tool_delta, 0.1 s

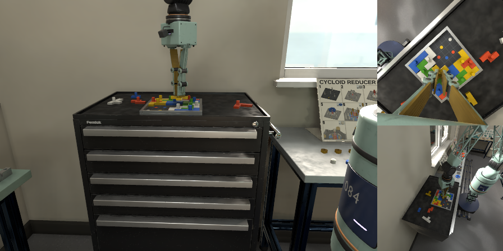R -37 157 934, 0 100 0, -61 0 79, 11. Base. Camera 232, 0 31 95, 100 0 0

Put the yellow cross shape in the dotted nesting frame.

R500500509500500500489
